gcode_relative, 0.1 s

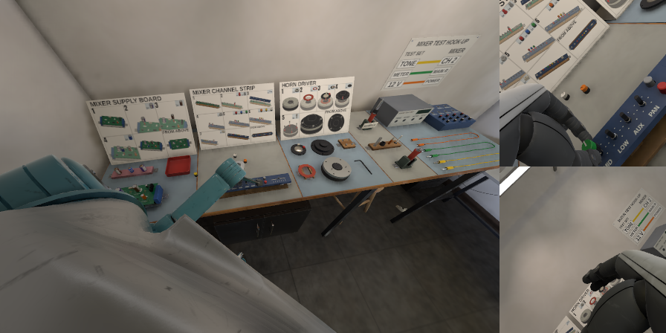R 438 -300 448, 0 100 10, 100 0 2, 96, tips 15 -12 123, 21 106 124, 4 106 125. L 401 308 68, 1 1 -100, -81 -59 -2, 2, tips 16 -36 124, 16 -61 125, 7 -45 63. Base. Head 35 50. Camera 97 44 640, 53 37 -77, 57 -82 0

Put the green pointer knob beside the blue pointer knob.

T2 G91 G1 X-0.3 Y0.2 Z-1.8 A0.0 B0.0 C-0.2 S0.0
